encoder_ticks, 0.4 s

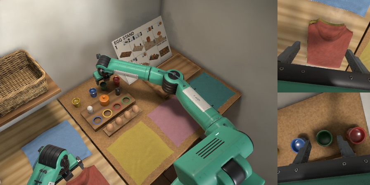R joints 90 15 -89 45 -102 76 -139, 862 -182 86, 31 -5 -95, -17 -98 0, 63. L joints 95 60 -80 121 100 -101 62, 477 281 169, -1 0 -100, 0 -100 0, 110. Torso joints 524. Base. Camera 90 266 1070, 44 -43 -79, -69 -72 1
3071,2222,1033,2558,882,2915,465,63,3130,2736,1135,3423,3182,897,2748,110,524,0,0,2048

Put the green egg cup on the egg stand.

3056,2216,1029,2543,878,2898,460,61,3130,2736,1135,3423,3182,897,2748,110,524,0,0,2048
